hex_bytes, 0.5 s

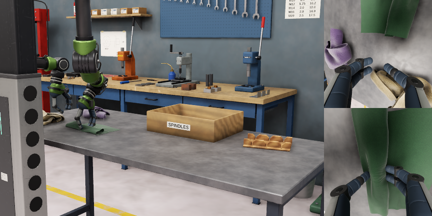R -379 439 1978, -6 100 -6, 68 9 73, 33, tips 0 -26 146, 12 25 147, -12 24 147. L -512 376 2113, 24 93 29, -59 38 -71, 25, tips 0 22 145, 12 -20 147, -12 -20 147. Base. Camera 458, 0 17 99, 100 0 0

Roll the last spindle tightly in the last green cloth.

800800800800800800D3380080A7FF8007967FD80078C7F7800800800800800800CD6800800800800800800800800800800800800
